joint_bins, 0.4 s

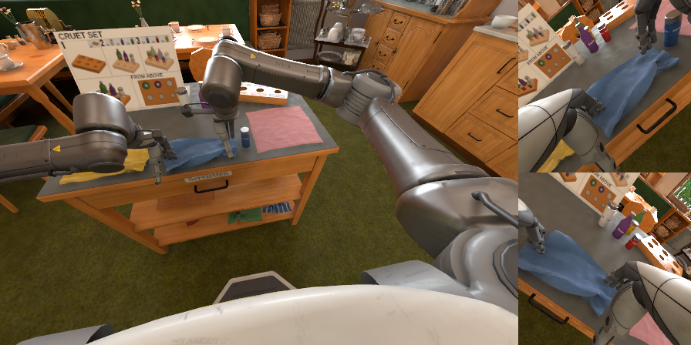R joints 79 33 -58 99 -118 95 -109, 562 24 861, -21 -1 -98, 98 7 -21, 104, tips 9 -10 133, 25 112 135, 6 113 135, -12 113 131. L joints 64 72 -66 139 60 -80 80, 526 220 832, -21 2 -98, -98 6 21, 104, tips 9 10 133, 25 -113 135, 6 -112 135, -11 -113 131. Torso joints 563. Base. Camera 130 -11 1254, 61 -10 -79, -17 -99 0

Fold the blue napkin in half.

131 128 129 121 130 127 123 255 128 128 128 128 128 128 128 128 128 128 128 128 128 128 128 127 128 129 127 255 128 128 128 128 128 128 129 128 129 128 128 128 128 128 128 128
